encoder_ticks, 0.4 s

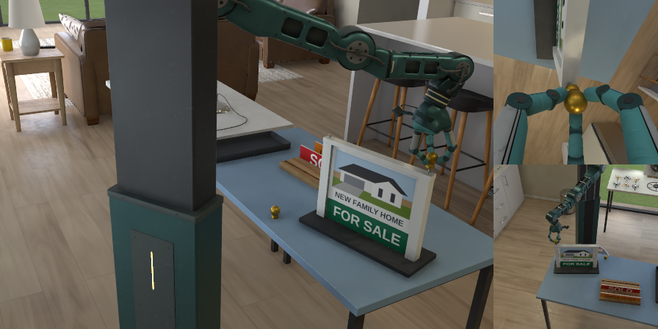R joints 56 63 25 -4 -113 -17, 405 -467 333, 23 -13 -96, 72 -65 26, 25, tips 0 -21 151, 18 10 151, -18 11 151. Torso joints 825. Base. Camera -979 -642 890, 81 42 -41, 47 -88 3
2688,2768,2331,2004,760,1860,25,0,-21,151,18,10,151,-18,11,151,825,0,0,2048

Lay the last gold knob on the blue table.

2708,2806,2261,2132,769,2140,10,0,-1,142,-4,-4,137,4,-3,137,825,0,0,2048
